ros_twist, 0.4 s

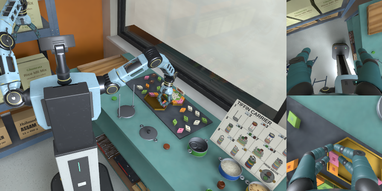R 109 -620 53, -24 24 -94, 70 71 0, 0, tips 19 -8 128, 19 6 127, -19 18 131, -19 -20 131. L 511 164 439, 0 0 -100, 0 -100 0, 112, tips 19 66 131, 19 -66 131, -19 -66 131, -19 66 131. Base. Camera -946 9 1083, 71 -32 -62, -35 -93 8

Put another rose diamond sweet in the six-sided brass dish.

right_twist: {linear: {x: 0.000, y: -0.002, z: -0.020}, angular: {x: 0.00, y: 0.00, z: 0.00}}
right_gripper: {position: 0.000}
right_thumb: {thumb_x: 0.000, thumb_y: 0.000, thumb_z: 0.000}
right_index: {index_x: 0.000, index_y: 0.000, index_z: 0.000}
right_middle: {middle_x: 0.000, middle_y: 0.000, middle_z: 0.000}
right_ring: {ring_x: 0.000, ring_y: 0.000, ring_z: 0.000}
left_twist: {linear: {x: 0.000, y: 0.000, z: 0.000}, angular: {x: 0.00, y: 0.00, z: 0.00}}
left_gripper: {position: 0.112}
left_thumb: {thumb_x: 0.000, thumb_y: 0.000, thumb_z: 0.000}
left_index: {index_x: 0.000, index_y: 0.000, index_z: 0.000}
left_middle: {middle_x: 0.000, middle_y: 0.000, middle_z: 0.000}
left_ring: {ring_x: 0.000, ring_y: 0.000, ring_z: 0.000}
cmd_vel: {linear: {x: 0.000, y: 0.000}, angular: {z: 0.000}}
